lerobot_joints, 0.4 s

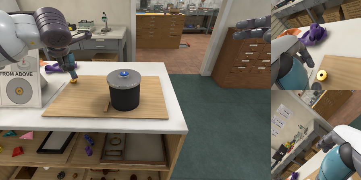R joints 76 29 12 136 76 -90 94, 590 -158 1201, 8 98 -18, 99 -10 -10, 119, tips 21 -14 152, 30 130 154, 6 130 155. L joints 142 70 -98 118 -121 99 -81, 706 423 965, 5 1 -100, -59 -80 -4, 24, tips 24 -27 133, 25 -89 135, 9 -55 93. Torso joints 290. Camera 261 20 1256, 79 18 -58, 22 -98 0
{"right_j1.pos": 75.7, "right_j2.pos": 28.7, "right_j3.pos": 11.9, "right_j4.pos": 136.0, "right_j5.pos": 75.9, "right_j6.pos": -89.7, "right_j7.pos": 94.0, "right_grip.pos": 100, "right_thumb_x.pos": 21.3, "right_thumb_y.pos": -13.6, "right_thumb_z.pos": 151.9, "right_index_x.pos": 30.0, "right_index_y.pos": 129.6, "right_index_z.pos": 153.6, "right_middle_x.pos": 5.7, "right_middle_y.pos": 130.2, "right_middle_z.pos": 154.5, "left_j1.pos": 141.9, "left_j2.pos": 69.6, "left_j3.pos": -98.0, "left_j4.pos": 118.3, "left_j5.pos": -120.8, "left_j6.pos": 98.7, "left_j7.pos": -81.5, "left_grip.pos": 20, "left_thumb_x.pos": 23.8, "left_thumb_y.pos": -27.3, "left_thumb_z.pos": 132.8, "left_index_x.pos": 25.0, "left_index_y.pos": -88.8, "left_index_z.pos": 134.7, "left_middle_x.pos": 8.7, "left_middle_y.pos": -54.6, "left_middle_z.pos": 92.7, "t1.pos": 290.5}

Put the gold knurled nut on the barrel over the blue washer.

{"right_j1.pos": 76.0, "right_j2.pos": 28.7, "right_j3.pos": 11.8, "right_j4.pos": 136.0, "right_j5.pos": 76.0, "right_j6.pos": -89.8, "right_j7.pos": 94.2, "right_grip.pos": 100, "right_thumb_x.pos": 21.2, "right_thumb_y.pos": -13.5, "right_thumb_z.pos": 151.9, "right_index_x.pos": 30.0, "right_index_y.pos": 129.5, "right_index_z.pos": 153.6, "right_middle_x.pos": 5.7, "right_middle_y.pos": 130.2, "right_middle_z.pos": 154.5, "left_j1.pos": 142.0, "left_j2.pos": 69.7, "left_j3.pos": -99.1, "left_j4.pos": 115.4, "left_j5.pos": -119.0, "left_j6.pos": 98.3, "left_j7.pos": -83.1, "left_grip.pos": 20, "left_thumb_x.pos": 23.9, "left_thumb_y.pos": -26.9, "left_thumb_z.pos": 133.0, "left_index_x.pos": 25.0, "left_index_y.pos": -88.9, "left_index_z.pos": 134.6, "left_middle_x.pos": 8.7, "left_middle_y.pos": -54.6, "left_middle_z.pos": 92.8, "t1.pos": 288.6}
